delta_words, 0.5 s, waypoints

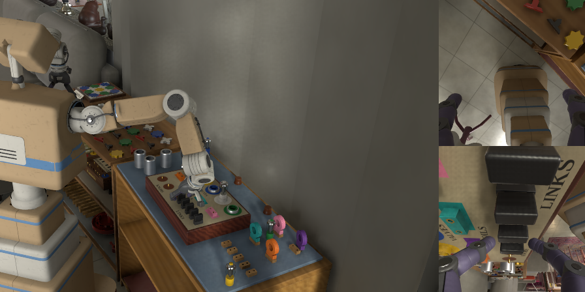R -75 975 1477, -31 78 54, -87 -1 -49, 42, tips 0 -29 146, 0 29 147. L -627 824 1920, 0 100 0, 97 0 -23, 126, tips 0 75 146, 0 -74 147. Base. Camera 1079, 3 46 89, 100 -6 0

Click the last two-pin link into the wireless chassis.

R left 2 up 14 away 3 tipnear 18 cw 1 tipright 10 open 1t500499500i500500500 L left 1 away 1 B500500500
